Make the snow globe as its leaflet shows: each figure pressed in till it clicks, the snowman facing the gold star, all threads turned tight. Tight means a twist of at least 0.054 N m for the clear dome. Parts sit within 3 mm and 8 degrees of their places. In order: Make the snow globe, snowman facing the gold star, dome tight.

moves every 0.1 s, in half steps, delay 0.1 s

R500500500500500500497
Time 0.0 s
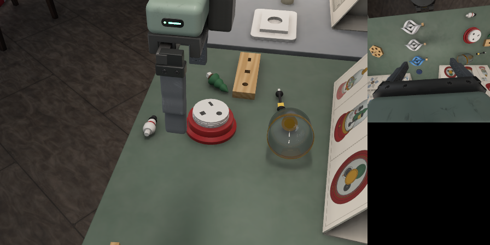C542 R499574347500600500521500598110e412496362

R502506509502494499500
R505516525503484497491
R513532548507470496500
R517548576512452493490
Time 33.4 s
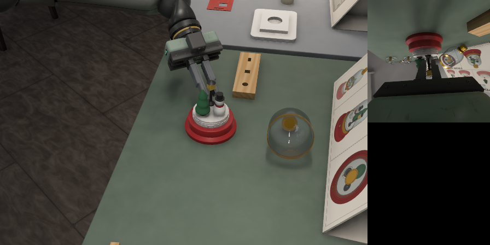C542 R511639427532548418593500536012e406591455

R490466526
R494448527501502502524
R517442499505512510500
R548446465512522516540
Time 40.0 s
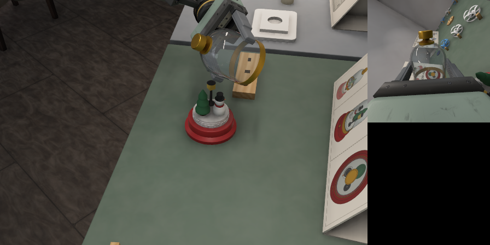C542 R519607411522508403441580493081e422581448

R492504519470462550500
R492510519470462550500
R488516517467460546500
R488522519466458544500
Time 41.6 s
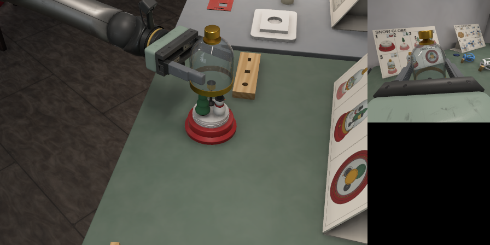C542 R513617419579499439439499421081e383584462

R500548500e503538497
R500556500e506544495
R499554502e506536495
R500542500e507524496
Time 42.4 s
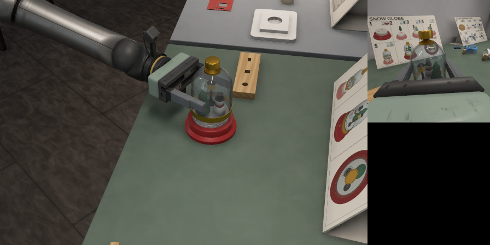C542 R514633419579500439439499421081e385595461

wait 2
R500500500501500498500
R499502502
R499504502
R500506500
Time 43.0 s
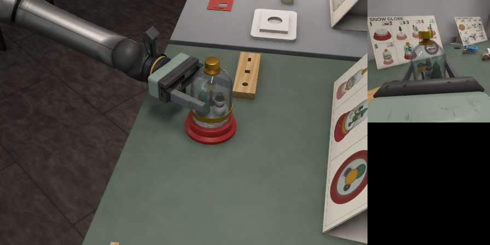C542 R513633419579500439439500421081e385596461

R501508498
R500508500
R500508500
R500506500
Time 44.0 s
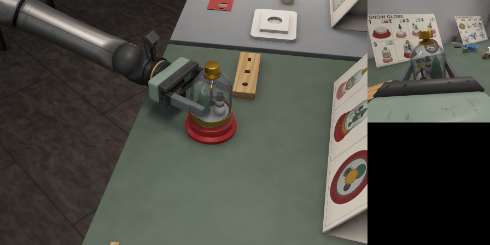C542 R513636419579500439439499421081e385597460

hold
hold
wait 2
R500486500
R500470500499498502500
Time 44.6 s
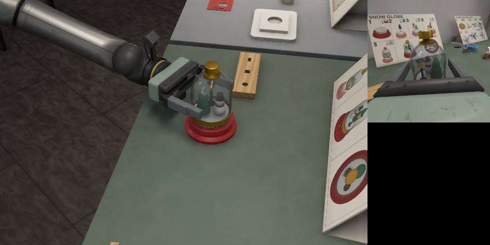C542 R513636419579500439439499421100e385597460

R502460501504490520500
R504462501507482540500
R503472503509476553500
R503486505511472560500
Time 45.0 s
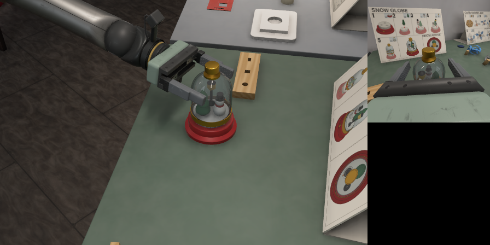C542 R514628420583519447448490415100e384583462

R501490502511472560500e552320453
R499492502510474555500e571320423
R499492504510476551500e585324392
R497490503508478548500e594340363
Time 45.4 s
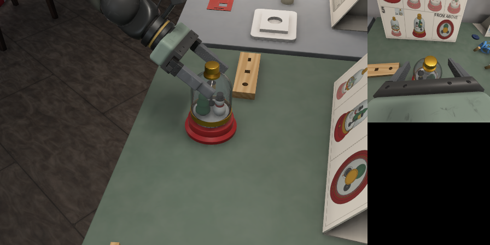C542 R514626420575557467474480406100e395544452

R497488503509480547500e596366343
R497486503509480547500e591398339
R495484503509478547500e579432350
R493486502508478548486e569462370
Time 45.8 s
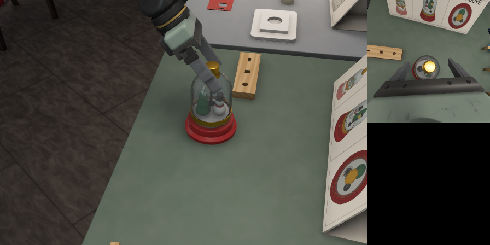C542 R513623421555582481496480402100e414516421

R491486502510476555500e569488383
R489484503512474562465e572510392
R489488503513474560500e577530404
R489496503512476552489e574544420
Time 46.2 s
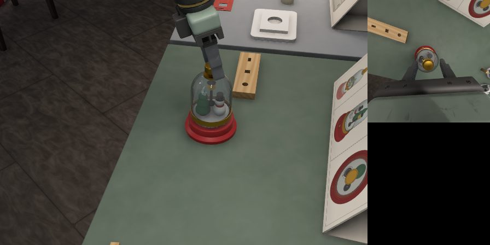C542 R511619421519598495522491403057e429511395

R492508500507486531500e551538451
R496518499e527522479
R498514501
R500506500499502502500
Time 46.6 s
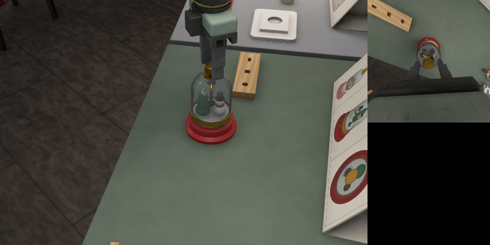C542 R510620422501600500531500405046e439518384

hold
hold
R498502499500500500491
R500502500500500500478e505504491
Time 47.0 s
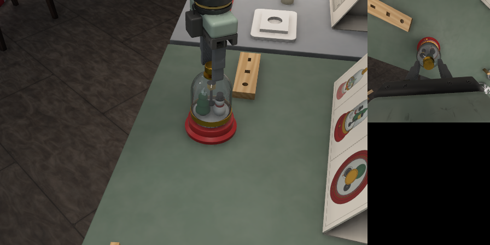C542 R510620422501600500531500405046e440518384

hold
R500502500502504501500
R500502500502530501500
R500504500500560500500
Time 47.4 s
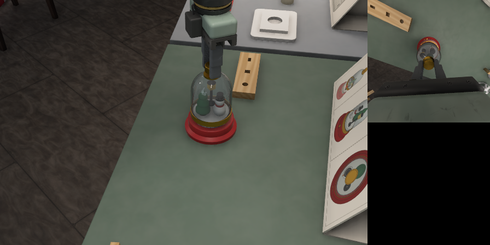C542 R510620422500600500526500404027e441519383

R500504500500584500500
R500506500500602500500
R500506500500608500500
R500506500500610500500
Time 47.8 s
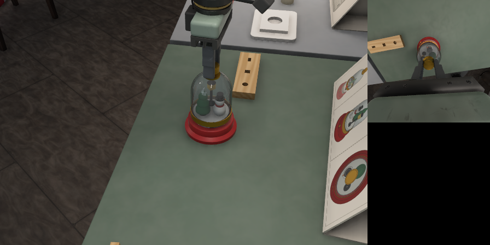C542 R510621422500600500460500408027e439518387

R500506500500610500500e489502536
R501506498500610500500
R501506498500610500500
R501506498500612500500
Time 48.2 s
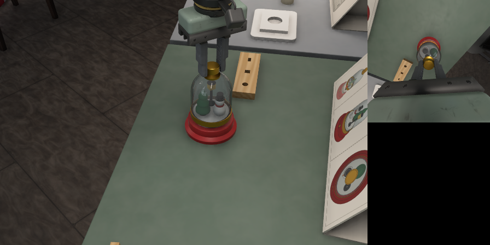C542 R510621422500600500405500469027e436518394

R499506498500612500500
R499506498500610500500e489506536
R499506498499610502500
R498506499499610502500
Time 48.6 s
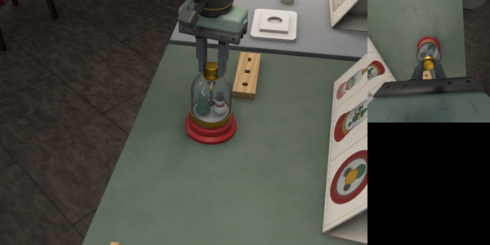C542 R511621422501600500414500551027e434519401

R498506499499610502500
R498506499499610502500
R498506499500610500500e488512538
R498506499500610500500
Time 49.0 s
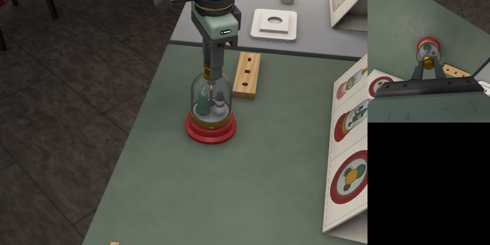C542 R511621422500600500481500598027e432520407

R498506499499610502500
R498506499499610502500
R498506501499610502500
R498506501500610500500e489520536
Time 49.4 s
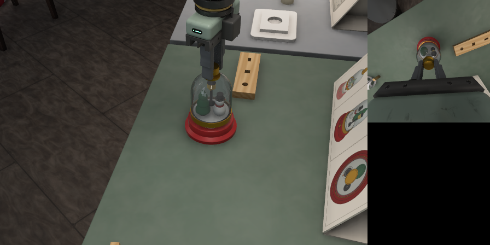C542 R511621422500600500561500579027e429523414

R498506501500610500500
R498506501499610502500
R498506501499610502500
R499506502500610500500e492526533
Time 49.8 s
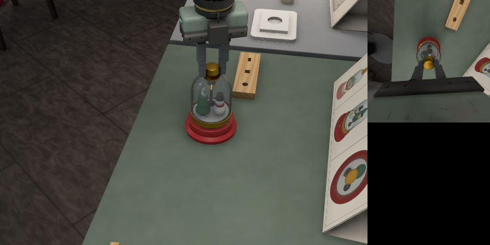C542 R511621421500600500600500506027e427527421

R499506502500610500500
R499506502500610500500
R499506502500610500500
R499506502500608500500e494528527
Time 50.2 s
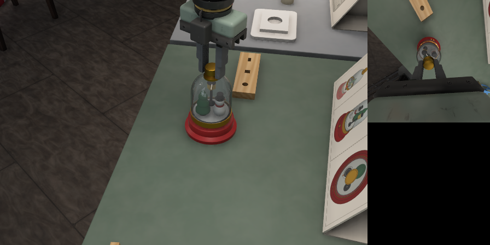C542 R510621421500600500571500429027e426532427

R499506502500592500500
R500506500500572500500
R500506500500542500500
hold
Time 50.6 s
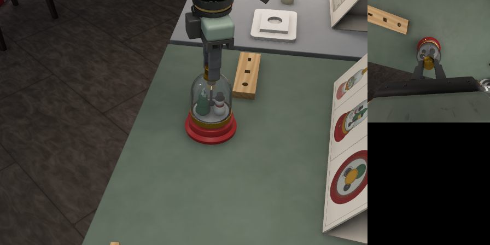C542 R510622422500600500516500401027e424536432

hold
R500504500499500502511
R500502500499494502500
R500500500500470500500
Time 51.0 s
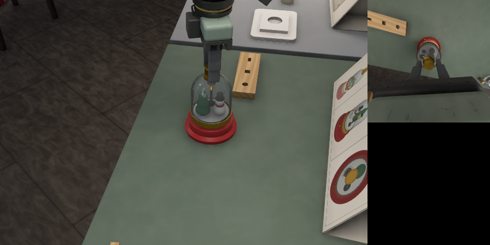C542 R510622422500600500513500401038e424537432

R500498500501442498500e502490492
R500500500500416500500
R500502500500400500500
R500500500500392500500
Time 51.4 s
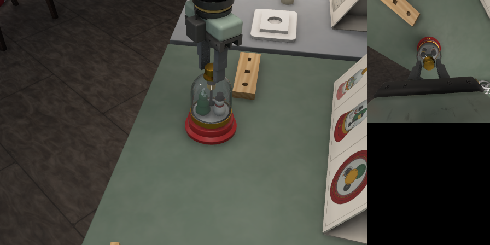C542 R510622422500600500560500420038e425535430

R500500500500392500500
R501498502500392500500e505480476
R501498498500392500500
R500500500500390500500
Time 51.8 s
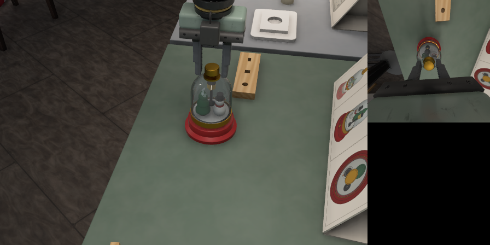C542 R510622422500600500600500491038e427529424

R500500500500392500500
R500500500500392500500e508484475
R500500500500392500500
R500500500500392500500
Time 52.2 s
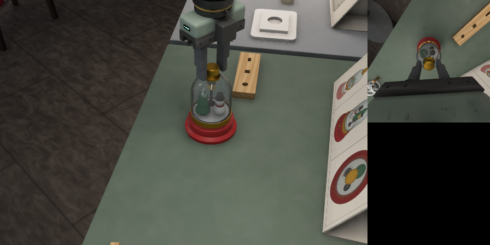C542 R510622422500600500573500568038e428525418

R501500498500392500500
R500500500500392500500e511488472
R500500500499392502500
R500500500500390500500
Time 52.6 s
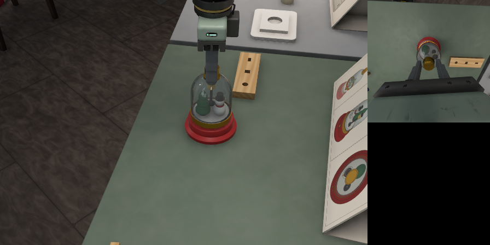C542 R510622422500600500498500600038e430522411

R500500500500392500500
R500500500500392500500e510494474
R500500500500392500500
R498500499500392500500
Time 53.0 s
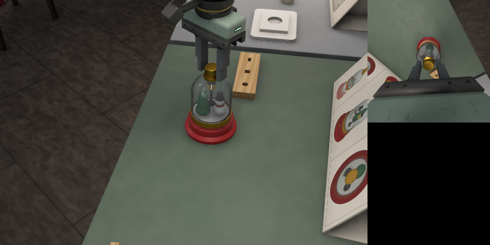C542 R511622422500600500424500565038e433520404

R500500500500392500500
R500500500500392500500
R500500500500392500500
R500500500500392500500e509500476
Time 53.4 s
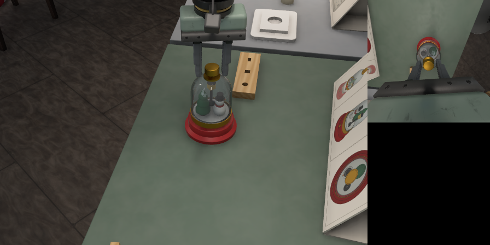C542 R510622422500600500401500488038e435518397

R500500500500390500500
R500500500500390500500
R501500498500392500500
R500500500500392500500
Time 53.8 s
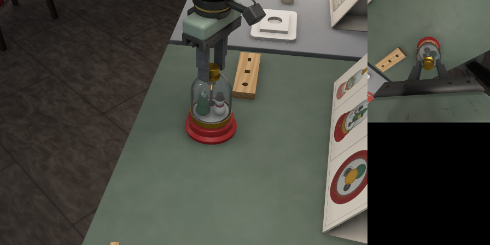C542 R510622421500600500443500418038e438518391

R500500500500396500500
R500500500500410500500e508504480
R500500500500430500496
R499500502500460500500
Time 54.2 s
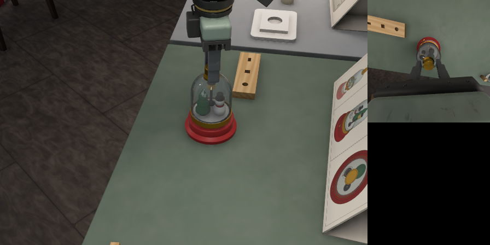C542 R510622422500600500514500401036e440519385

R500500500500488500490
hold
R500500500502506501500
R500502500502530501500
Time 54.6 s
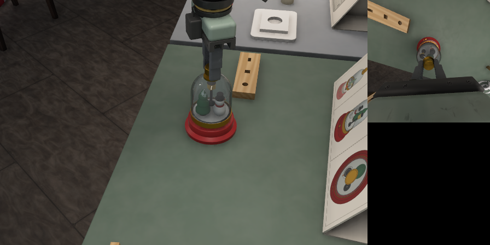C542 R510622422500600500524500403027e441519383

R500504500500562500500
R500504500500590500500
R500504500500608500500
R500504500500614500500e488498538
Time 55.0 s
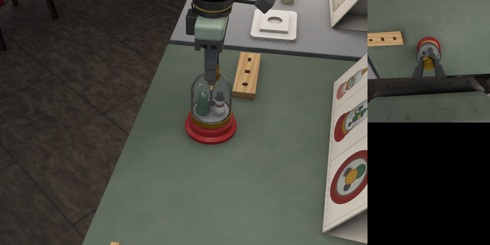C542 R510622422500600500471500404027e440519386

R500504500500614500500
R500504500500616500500
R500504500500616500500
R500504500499616502500
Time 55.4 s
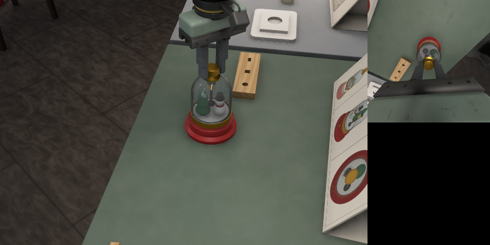C542 R510622422500600500408500461027e437518393

R498504499499616502500e488506538
R498504499500616500500
R498504499498616499500
R498504499499616502500
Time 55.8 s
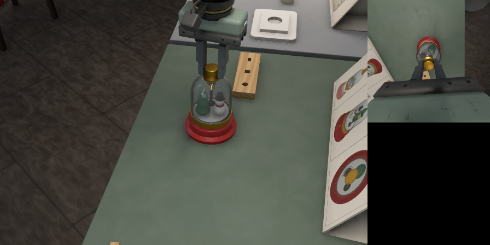C542 R510622422500600501412500547027e434519401

R498504499499616502500
R498504499500616500500e488512540
R498504499500614500500
R498504499499616502500
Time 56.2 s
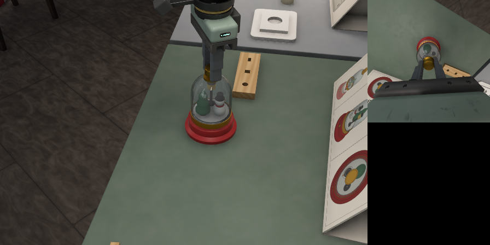C542 R511622422501600501481500598027e432521408

R498504499499616502500
R498504499499616502500
R498504499499616502500e488520538
R498504501498616499500
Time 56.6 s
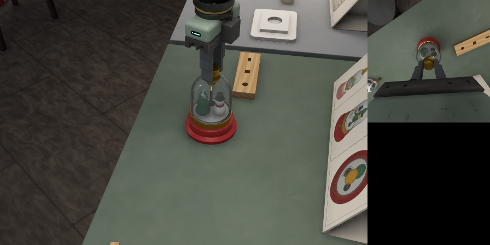C542 R511622422500600501565499576027e430524415

R498504501498614499500
R498504499499614502500
R499504502499616502500
R499504502500616500500e492528533
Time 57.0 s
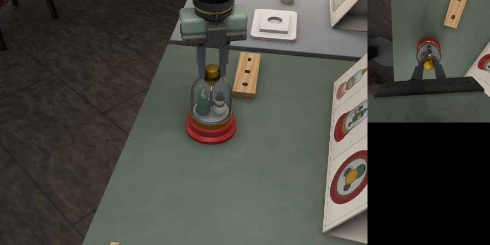C542 R510622422500600500600500498027e427528422

R499504502500616500500
R500504500500616500500
R500504500500610500500
R500504500500590500500e494526525
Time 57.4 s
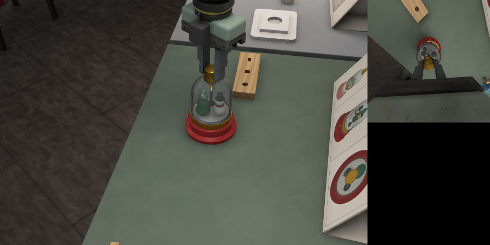C542 R510623422500600500562500422027e426533428

R500504500500570500500
R500504500498562499500
R500504500500556500500
R500504500500534500500
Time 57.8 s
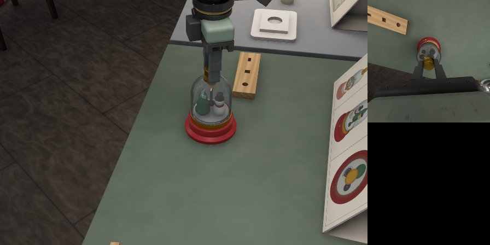C542 R510623422500600500514500401028e425537433

R500504500500512500500
hold
hold
R500500500500500500500
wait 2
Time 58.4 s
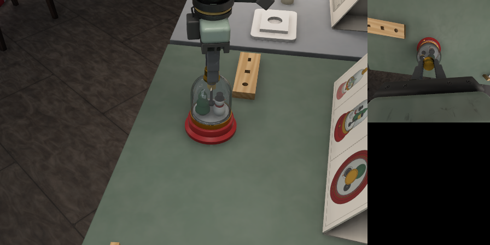C542 R510623422500600500504500400027e424538433

hold
R500502500500500500515
R498502499
hold
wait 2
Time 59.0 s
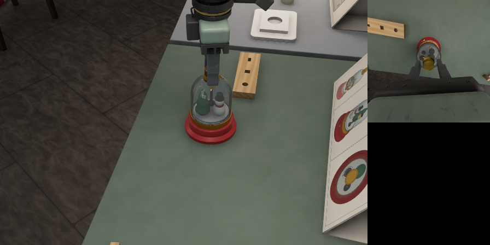C542 R510623422500600500504500400042e424538433

R500502500
hold
R500500500
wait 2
R500492500500492500505
R500480500500480500517
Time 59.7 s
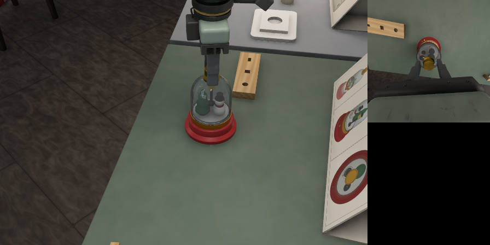C542 R510623422500600500504500400042e424538433

R494466498500466500500
R487456496500454500510
R470458489500454500500
R455466484500460500508
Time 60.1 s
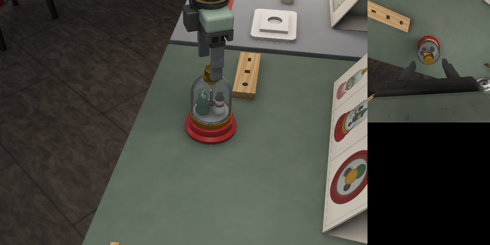C542 R509616421501600500528500404069e422532431

R443472481500464500500
R443476481500468500503e452454492
R457484485499478502500
R471490491498486501500
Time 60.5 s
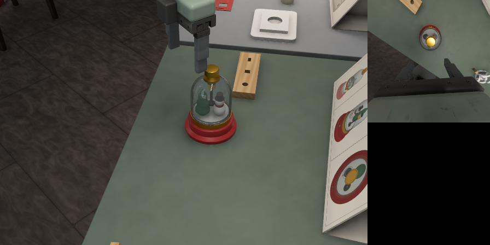C542 R497610417501600501554500416080e412521428

R487496494
hold
hold
hold
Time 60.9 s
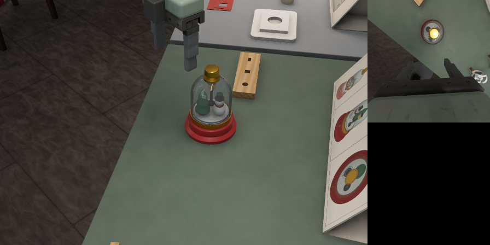C542 R494608416501600500560500420080e409518428

hold
hold
hold
hold
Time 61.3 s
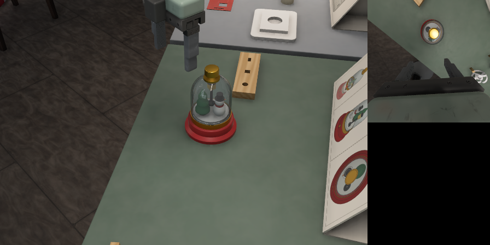C542 R494608416500600500560500420080e409518428

hold
hold
hold
hold
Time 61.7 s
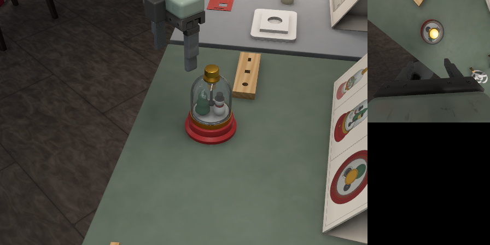C542 R494608416500600500559500420080e409518428

done
